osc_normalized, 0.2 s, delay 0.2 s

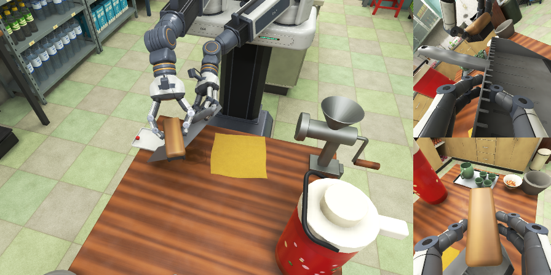R 793 -57 1007, 66 33 -68, 45 -89 -1, 41, tips 0 -29 145, 12 29 146, -12 29 146. L 650 -19 950, 94 13 -33, -13 -74 -66, 0, tips 0 8 144, 12 -4 146, -12 -7 146. Camera 1243 161 1526, -65 -18 -74, -28 96 1

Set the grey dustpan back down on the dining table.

[0.000, 0.000, 0.000, 0.000, 0.000, 0.000, 0.58, 0.000, 0.000, 0.000, 0.000, 0.000, 0.000, 0.000, 0.000, 0.000, 0.192, 0.068, -0.133, -0.214, 0.046, 0.038, 1.00, 0.000, 0.000, 0.000, 0.000, 0.000, 0.000, 0.000, 0.000, 0.000]
